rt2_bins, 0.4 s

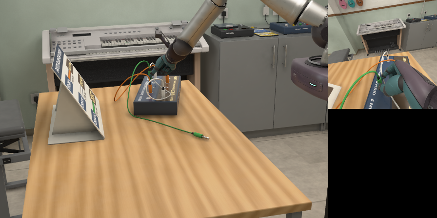R 553 -514 118, 64 -23 -74, -38 -92 -4, 1, tips 15 35 125, 16 58 126, 7 45 62, -10 43 55, -22 42 50. Base. Camera 872 1288 615, -19 -92 -34, -98 21 -3

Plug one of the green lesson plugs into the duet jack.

0 125 128 127 123 126 128 255 128 128 128 128 128 128 128 128 128 128 128 128 128 128 128 128 128 128
